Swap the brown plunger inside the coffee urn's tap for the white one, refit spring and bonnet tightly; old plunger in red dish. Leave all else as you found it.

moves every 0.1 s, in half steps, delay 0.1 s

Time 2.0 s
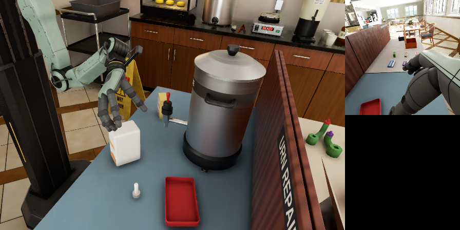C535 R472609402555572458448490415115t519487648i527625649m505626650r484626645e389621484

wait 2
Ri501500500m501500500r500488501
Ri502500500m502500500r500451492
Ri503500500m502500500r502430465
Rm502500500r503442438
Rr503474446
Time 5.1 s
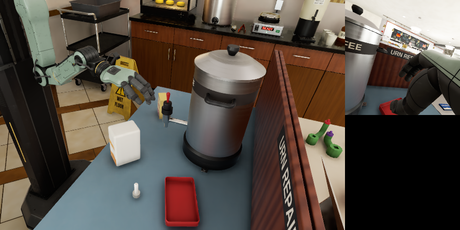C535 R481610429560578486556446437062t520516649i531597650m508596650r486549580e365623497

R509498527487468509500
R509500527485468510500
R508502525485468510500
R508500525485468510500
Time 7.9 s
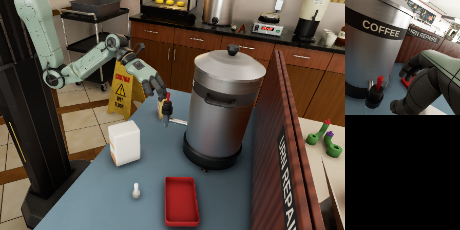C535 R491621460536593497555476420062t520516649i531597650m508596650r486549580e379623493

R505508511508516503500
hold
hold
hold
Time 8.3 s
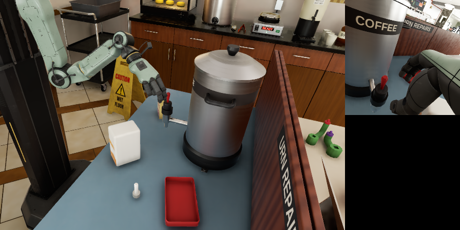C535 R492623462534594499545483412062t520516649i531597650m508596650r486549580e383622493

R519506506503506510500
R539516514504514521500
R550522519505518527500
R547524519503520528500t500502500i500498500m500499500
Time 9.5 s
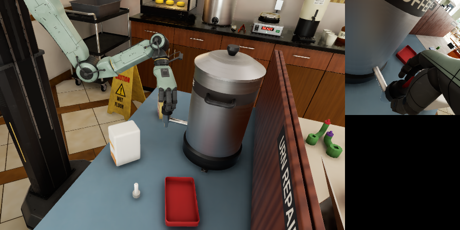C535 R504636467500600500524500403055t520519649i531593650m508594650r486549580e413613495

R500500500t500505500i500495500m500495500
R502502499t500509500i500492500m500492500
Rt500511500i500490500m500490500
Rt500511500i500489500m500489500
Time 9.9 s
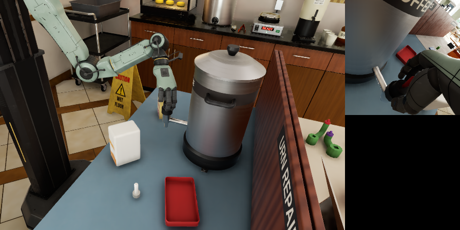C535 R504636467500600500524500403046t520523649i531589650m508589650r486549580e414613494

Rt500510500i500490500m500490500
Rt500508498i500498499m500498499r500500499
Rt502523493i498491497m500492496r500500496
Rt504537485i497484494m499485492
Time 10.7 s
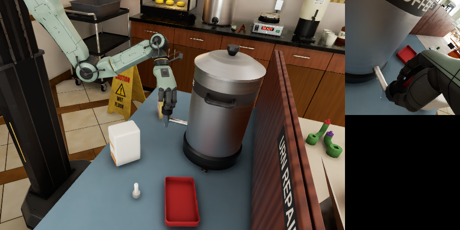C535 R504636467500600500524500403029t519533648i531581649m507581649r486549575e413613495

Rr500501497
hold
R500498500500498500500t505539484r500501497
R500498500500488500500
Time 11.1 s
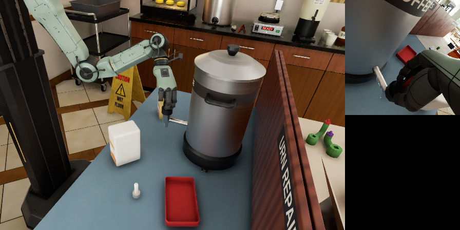C535 R504636467500600500524500403029t519532648i531580650m508580649r486550571e413613494

R501498497500472500500
R501498497500448500500r500501498
R502498499500426500500
R503498501502420499500
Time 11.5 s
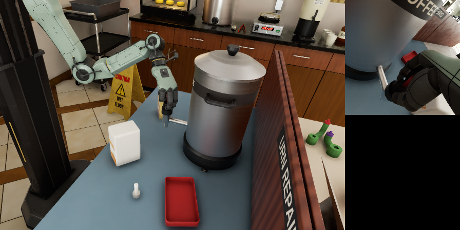C535 R503636467499600500545500411028t525532648i531580650m508578649r486551568e409615493

R504498500502422499500t496538485i497479493m500485493
R504498503501424497500
R504498503501424497500
R503498501500426500500
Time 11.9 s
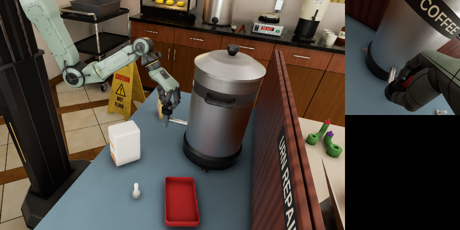C535 R504636467499600500587501451028t523532648i530580650m507578649r486551567e400618489

R502498499500426500500
R502498499502426499500
R503498501502424499500
R501498502500422500500
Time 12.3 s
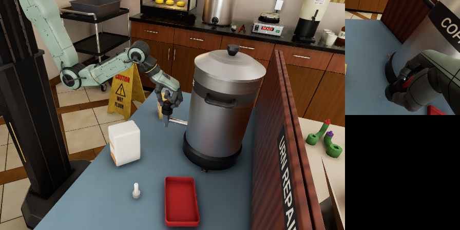C535 R504636467499600500600501506028t522532648i530580650m508579649r486551567e401617484

R501498502501420502500t499539485m500483493
R503498501501416502500
R501498502503412501500
R501498502503416501500t499530490i498485496m500487495
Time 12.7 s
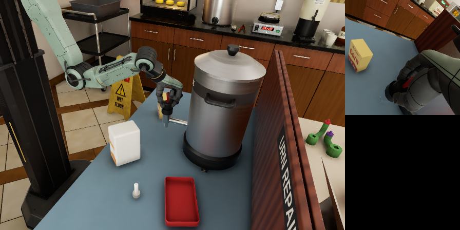C535 R504636467500600499578501563028t521532648i531580650m508579649r486551567e411612476

R501498502501448502500t500511498i499495499m500495499
R501498502501482502500t501500500i500501500m499500500
R501498502500496500500m500501500
Rt500500499i500501500
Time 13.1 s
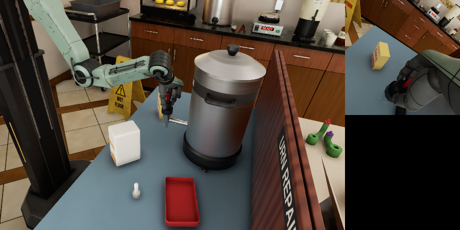C535 R504635467500600500547500588031t521530649i531581650m507579650r486551567e420606471

Ri500501500m500501500
R500500500501508502500t500499500i500503500m500503500
R498500501501540502500t499494500i500507500m500507500r500499503
R498500501498572501500r500497507
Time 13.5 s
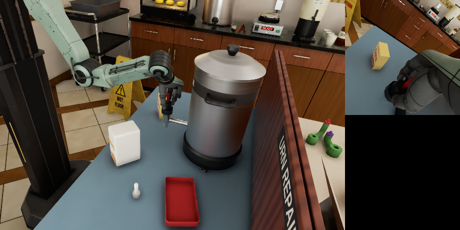C535 R504635467500600500548500587035t521528648i531583650m507582650r486551567e420606471

R496500502500584500500t499496500i500503500r500497508
R496500502500584500500t499500500r500499507
R500502500500582500500i500499500m501500500r500500505
R500502500499580498500r500500504
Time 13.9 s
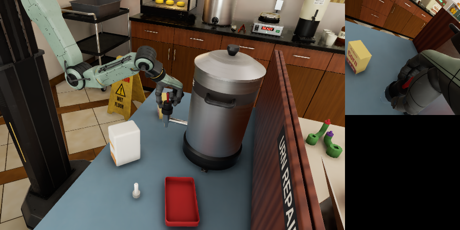C535 R504635467499600500589501546046t520523649i531588650m508588650r486548576e408614478

R500500500499576498500t500501500
R498500501498574501500
R498500501498576501500
R500500500498576501500
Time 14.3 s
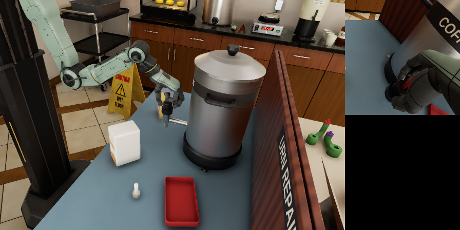C535 R504635467499600501599501489044t520524649i531588650m509588650r486548580e400618485

R500502500500574500500
R500502500500574500500
R500500500498576501500i500499500m500499500
R500500500498578501500t500504500i500496500m500496500
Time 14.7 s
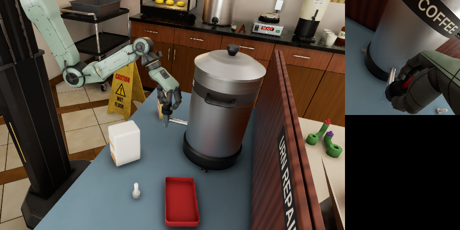C535 R504635467500600502578501437044t520524649i531588650m509588650r486548580e402618490

R500500500498582501500t500505500i500495500m500495500
R500500500498574501500i500495500m500495500
R500498500499542503500t499504500i500496500m500496500
R500498500499504503500t499504500i500495500m500495500
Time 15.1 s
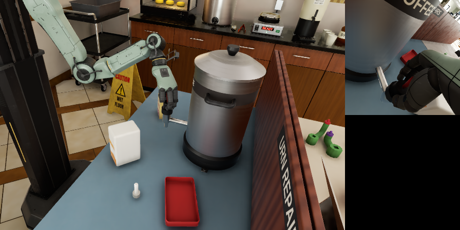C535 R504635467501600501530500404035t520529649i531583650m509583650r486548580e412614494

R497500499498460501500t500499500i500495500m499500500
R497500499500428500500t500503499i500499499m500498499
R497498499500420500500t501520495i499492497m499491496r500500498
R498498501500422500500t503535489i498485495m499484494r500500496
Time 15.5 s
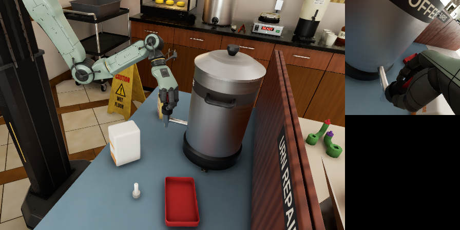C535 R504635467500600500551500414033t520529649i531580650m508582650r486548580e408616493

R500498500500424500500t503541485i497480494m499481492
R500498500502424499500r500500496
R499498498502424499500t503539484i497479493m500480492r500500497
R501498497501426497500r500500497
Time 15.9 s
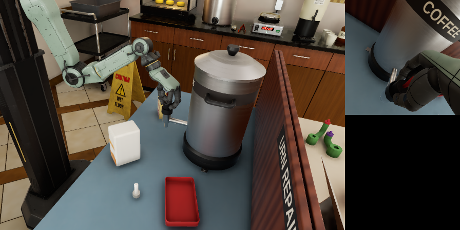C535 R504635467499600500590501457028t520532648i531579650m507580649r487548575e400618489

R502498499501426497500r500501497
R502496499500424500500
R502496499500424500500t504539485r500501497
R502496499502422499500
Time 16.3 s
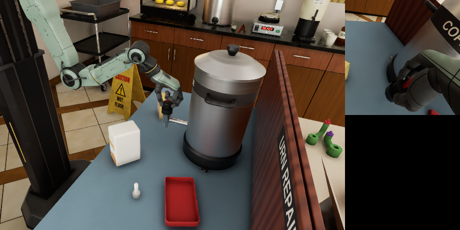C535 R504635467499600499599501513028t519532648i532579650m508580650r486549571e402617483

R502496499502420499500t504537486i496481494m499481493r500501497
R502496499501416502500
R502496499501412502500
R502496499502426499500t504535487i497482494m500482493r500502499
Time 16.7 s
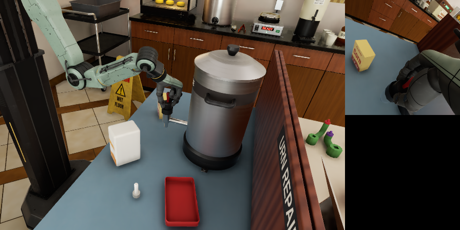C535 R504635467500600499574501567028t519532648i531579650m508580650r486550568e413611475

R502496499502462499500m500483493
Rt503534487
R501496502t502534488
hold
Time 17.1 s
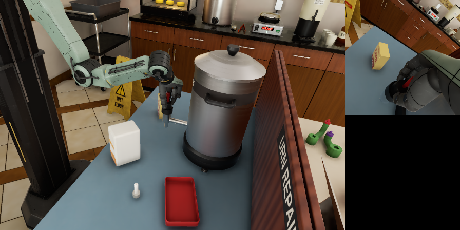C535 R504635467500600500547500588028t520532648i531579650m508580650r486552567e420606471

Rt501519495i499490498m500491497
R501496502500498500500t500502500i500499500m500499500
Rt500500499i500501500m500501500
R500498500t500500499
Ri500501500m500501500
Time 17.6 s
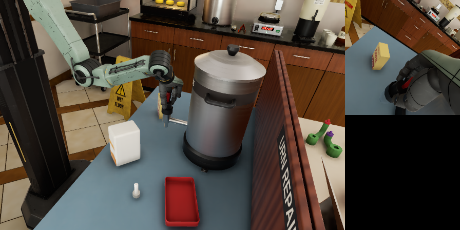C535 R504635467500600500547500588032t520529649i531580650m508581651r486552567e420606471

R500502500t500501500i500501500m500501500
R500504500498518501500t500497500i500505500m500505500
R500502500498554501500t500494500i499508499m500507499r500498505
R498500501500580500500t499494500i499506499m500505499r500496508
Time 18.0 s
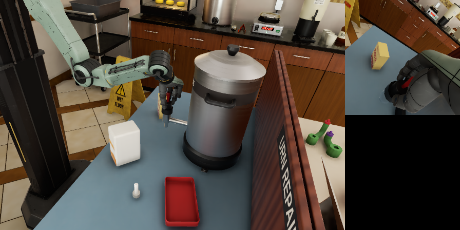C535 R504635467500600500552500586036t520528648i531582650m508583650r486552567e419607471

R496500502502584499500t499498500i500502500r500497508
R498500501500582500500r500499506
R500502500500580500500m500499500r500500505
R500502500499578498500t500501500
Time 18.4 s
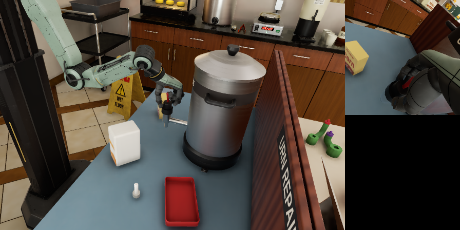C535 R504635467499600500592501540045t519524648i531588650m508588649r487548576e407615479

R500500500497576499500
R500500500498574501500
R498500501500574500500
R500500500500574500500
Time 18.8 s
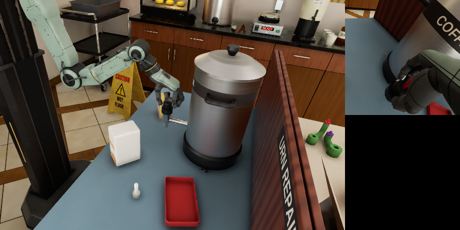C535 R504635467499600501599501483044t519524648i531588650m508587649r486549579e400618486

R500502500498574501500
R500502500498574501500
R500500500498576501500t500501500i500498500m500499500
R500500500498580501500t500504500i500495500m500496500
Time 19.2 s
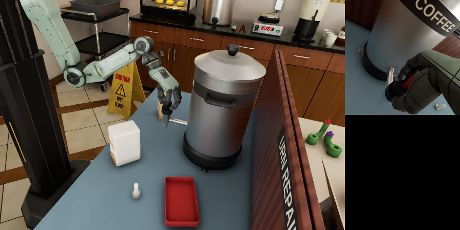C535 R504635467500600501574501432044t519524648i531588650m508587649r486549579e402617491

R501502502499582503500t500504500i500495500
R501500502499560503500t500504500i500495500m500496500
R500500500499528503500t500504500m500496500
R497500499499486503500i500498500
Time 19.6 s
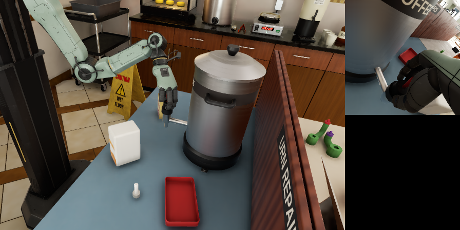C535 R504635467501600501527500404035t520528648i531582650m508583649r486549579e413613494

R497500499500444500500t501506499i499496499m500498499
R497500499500422500500t502521494i498489497m500491496r500500497
R499500498500418500500t502531489i498484495m499486494r500500496
R500498500500420500500t501531490i498484495
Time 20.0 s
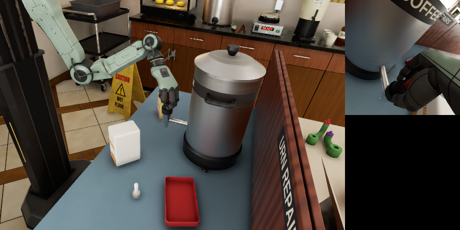C535 R504635467500600500556501417030t521531648i531580650m508581649r486549579e406616492

R500498500500422500500t501529491m500487496r500500497
R501498497501424497500t501527492r500500497
R501498497501426497500t501524493i498486497m500489497r500500497
R500498500502424499500t500521494i499489497m500491497r500501497
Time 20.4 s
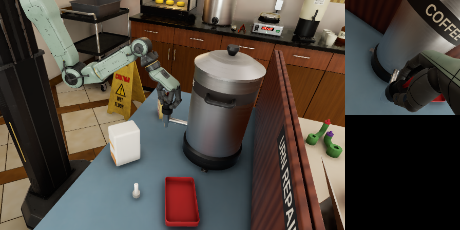C535 R504635467499600500593501463028t520532648i531579649m508580649r487549574e400618488

R502498499500424500500t499516496i499491498m500493498r500501497
R502500499500426500500t499510498i499494499m500496499r500501497
R500500500502424499500t499508498i499496499m500497499r500501497
R500500500503420501500t499507498m500498499
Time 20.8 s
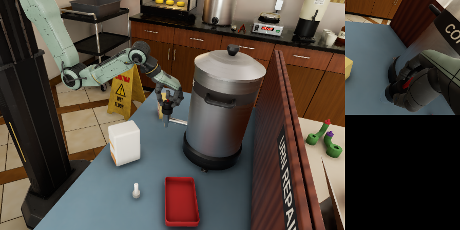C535 R504635467500600499598501520029t520531648i531579650m508580649r486550570e403616482

R501500497501418502500t499506499i499497499r500501498
R501500497501416502500t500508498i499496499m500497499r500501499
R502498499501416502500t500509498
R502498499501444502500t500504500i500498500m500499500
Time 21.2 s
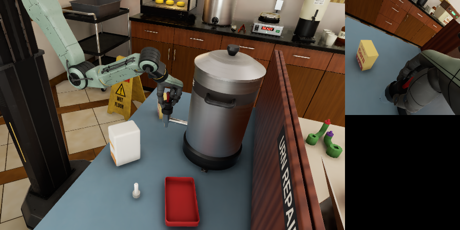C535 R504635467500600499568501574031t520530648i531580650m508580649r486551568e414610474

R500500500501478502500t499500500i501500500m500501500r500499501
R500498500500496500500t499499500i500501500
R500500500500506500500m500501500
R500500500500536500500t499499500i499501500m500501500
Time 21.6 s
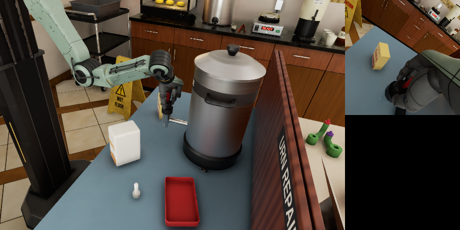C535 R504635467500600500547500588033t520529649i531581650m508581649r486550568e420606471

R500500500500572500500t499497500i500503500m500503500
R498500501500586500500t500495500i500507500m500505500r500499503
R498500501500586500500r500499506
R498500501500584500500t500499500i500503500m500503500r500499507
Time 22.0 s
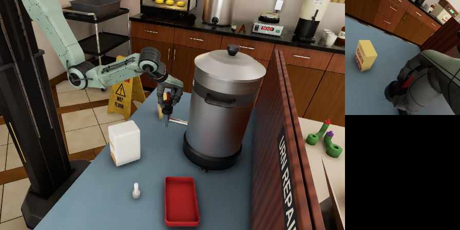C535 R504635467499600500580501560039t519526649i531585650m508585649r486550569e411612476

R501502502500578500500r500499507
R501502502499576498500r500499505
R500500500497574499500
R498500501498574501500r500500502
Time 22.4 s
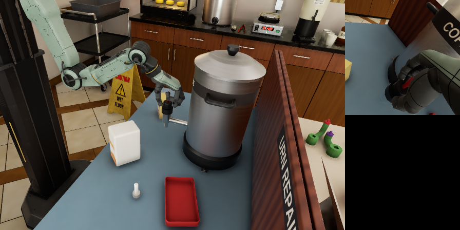C535 R504635467500600501600500502044t519525649i531588650m508587649r487548578e402617484

R500500500500574500500
R500500500498576501500
R501502502498576501500
R501502502498576501500t500501500i500498500
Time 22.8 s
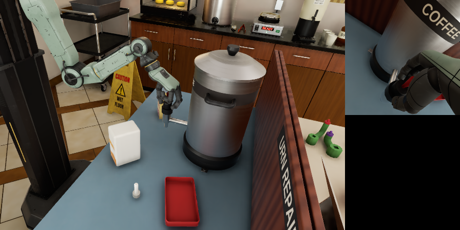C535 R504635467500600501585501448043t519525649i531588650m508587649r487548580e401618489

R500500500498580501500t500505500i500494500m500496500
R500500500498582501500
R503500501498570501500t500505500i500495500m500496500
R503498501499538503500t500499500m500496500
